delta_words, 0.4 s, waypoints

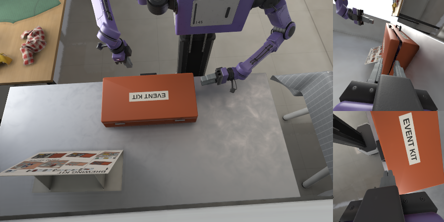R -190 901 639, 23 97 -1, -5 0 -100, 1. L 185 1016 616, -97 11 -21, 10 99 9, 33. Base. Camera 1111, -1 92 40, 100 1 0

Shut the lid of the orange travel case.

R right 29 down 100 near 11 tipleft 5 open 5 L right 0 B500500500
